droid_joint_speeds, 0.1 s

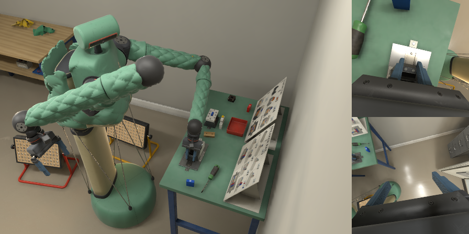R joints 131 16 59 138 -112 -92 31, 104 -660 520, 41 -15 -90, -22 -97 6, 110. L joints 72 19 -99 108 -108 63 -11, 582 -173 46, -6 -31 -95, -98 20 0, 32. Torso joints 797. Base. Camera 748 -1362 1534, -15 71 -69, 98 18 -3

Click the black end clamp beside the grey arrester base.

[0.00, 0.00, 0.00, 0.00, 0.00, 0.00, 0.00, 0.00, -0.02, 0.01, 0.00, 0.00, 0.00, -0.03, -0.02, 0.56, 0.001, 0.000, 0.000, 0.00]
